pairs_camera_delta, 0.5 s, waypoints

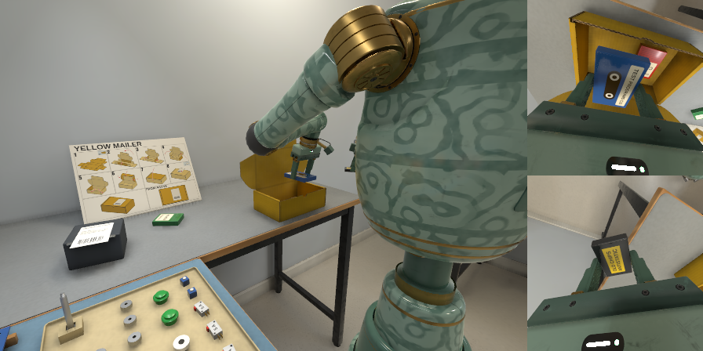R 435 -37 1191, -23 92 32, -30 24 -92, 49. L 144 -5 951, -15 88 44, -79 16 -59, 68. Base. Camera 374, -1 -97 -25

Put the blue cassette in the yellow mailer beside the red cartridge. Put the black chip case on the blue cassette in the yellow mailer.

R: position x=+0 y=+0 z=-1 grip=-4 | L: position x=+7 y=+1 z=+8 rotation rx=+0.2 ry=+0.1 rz=-0.5 grip=-4 | base forward=+0 left=+0 turn_left=+0.0
